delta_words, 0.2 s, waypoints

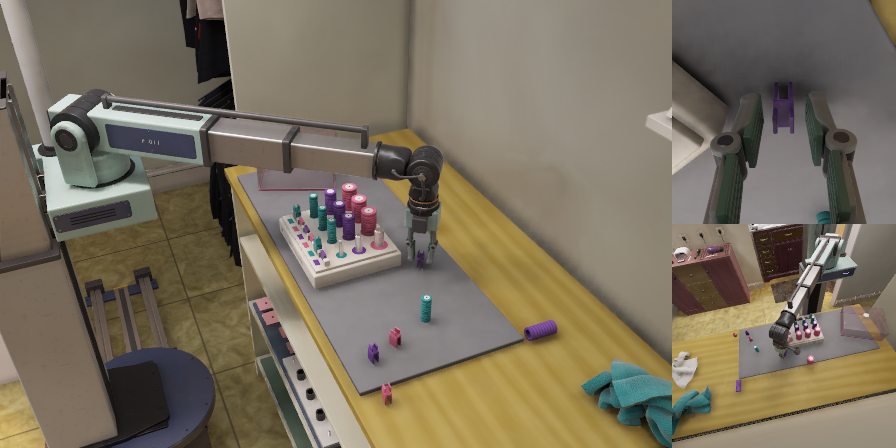R 163 949 1244, 0 100 0, 96 0 -28, 30. Base. Camera 1854, -2 57 82, 100 3 0

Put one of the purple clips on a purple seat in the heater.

R right 0 ccw 1 close 22 B500499500
